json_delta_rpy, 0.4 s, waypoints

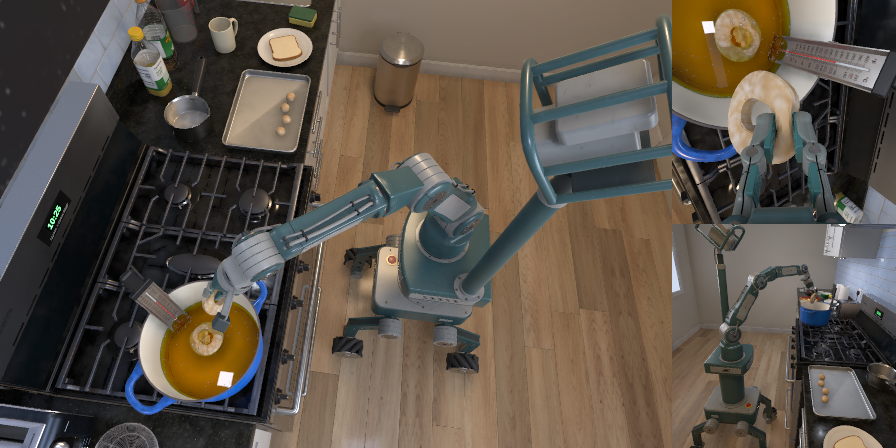R 560 378 1206, 54 13 -83, 84 -1 55, 12. Base. Camera 299 620 2052, 4 -45 -89, -99 -13 2

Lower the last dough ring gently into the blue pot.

{"arm": {"position": {"x": -23.1, "y": 94.9, "z": -31.2}, "rotation": {"roll": 1.9, "pitch": 2.1, "yaw": 8.1}, "grip": 0.17}, "base": {"forward": 0.0, "left": 0.1, "turn_left": 0.0}}
